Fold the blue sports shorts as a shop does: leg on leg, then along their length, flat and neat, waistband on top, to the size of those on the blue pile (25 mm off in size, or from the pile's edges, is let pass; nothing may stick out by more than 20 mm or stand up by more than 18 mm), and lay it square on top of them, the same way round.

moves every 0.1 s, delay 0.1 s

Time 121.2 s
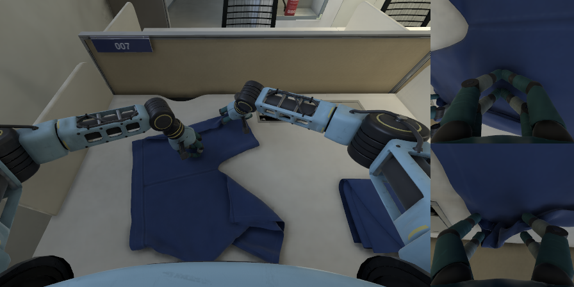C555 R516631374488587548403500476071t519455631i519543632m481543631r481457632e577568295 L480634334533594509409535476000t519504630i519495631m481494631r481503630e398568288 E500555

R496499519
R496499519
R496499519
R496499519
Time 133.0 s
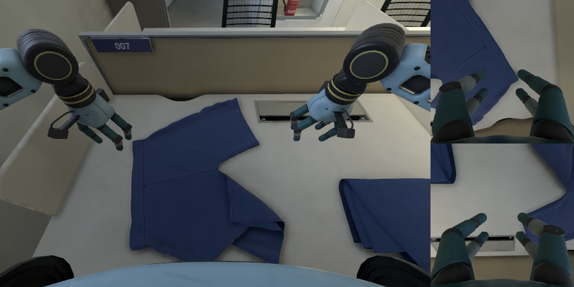C555 R560591321500600509400500502049t519467631i519533631m481533631r481467631e616548265 L429594319500600500407500536049t519532631i519467631m481467631r481532631e376548265 E500555

hold
B497500500
B486500500
B471500500
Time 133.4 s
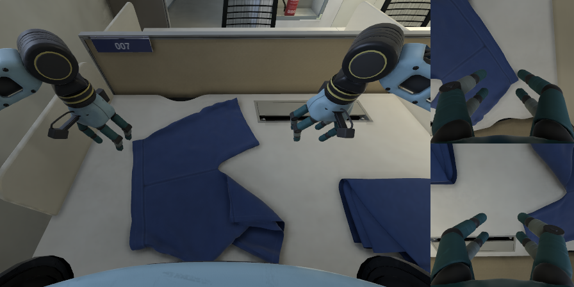C555 R560591320500600509400500502049t519467631i519533631m481533631r481467631e616548265 L429594318500600500407500536049t519532631i519467631m481467631r481532631e376548264 E500555

B457500500
L500497494 B446500500
B440500500
B439500500
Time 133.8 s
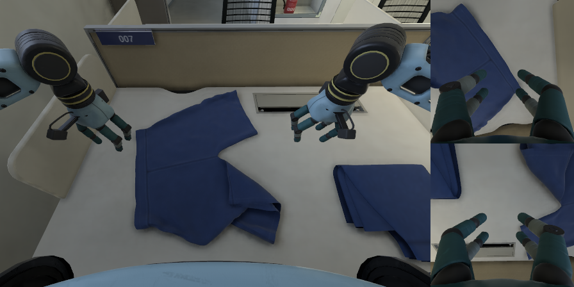C555 R559591320500600509400500502049t519467631i519533631m481533631r481467631e616548264 L429593318500600500407500536049t519532631i519467631m481467631r481532631e375548263 E500555

B442500500
B450500500
B462500500
B476500500
